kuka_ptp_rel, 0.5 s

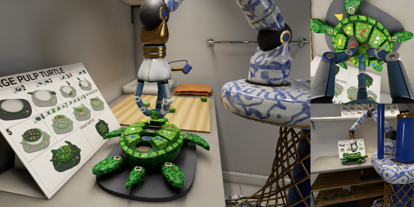R joints -29 40 21 92 -18 51 -27, 429 342 955, 0 -2 -100, 12 99 -2, 27, tips 0 -22 146, 19 11 146, -18 10 146. Torso joints 591. Base. Camera 301 887 1149, 22 -93 -29, -97 -23 -1

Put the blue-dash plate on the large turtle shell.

PTP_REL {A1 -3.69, A2 7.12, A3 -0.09, A4 -8.42, A5 -2.38, A6 1.45, A7 -2.00}
GRIP(12.0)
